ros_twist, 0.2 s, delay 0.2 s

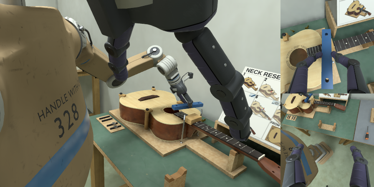R 232 -163 536, 32 46 -83, 69 -71 -13, 126, tips 0 -74 146, 0 74 147. L 505 538 221, 54 17 -82, 29 -96 -1, 21, tips 0 18 145, 0 -20 146. Base. Camera 181 -365 612, 10 93 -35, 100 -9 4

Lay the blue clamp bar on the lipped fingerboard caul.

right_twist: {linear: {x: 0.001, y: -0.002, z: 0.000}, angular: {x: 0.00, y: 0.00, z: 0.00}}
right_gripper: {position: 0.126}
right_thumb: {thumb_x: 0.000, thumb_y: 0.000, thumb_z: 0.000}
right_index: {index_x: 0.000, index_y: 0.000, index_z: 0.000}
left_twist: {linear: {x: 0.060, y: 0.005, z: -0.033}, angular: {x: 0.01, y: 0.01, z: 0.37}}
left_gripper: {position: 0.006}
left_thumb: {thumb_x: 0.000, thumb_y: 0.000, thumb_z: 0.000}
left_index: {index_x: 0.000, index_y: 0.000, index_z: 0.000}
cmd_vel: {linear: {x: 0.000, y: 0.000}, angular: {z: 0.00}}
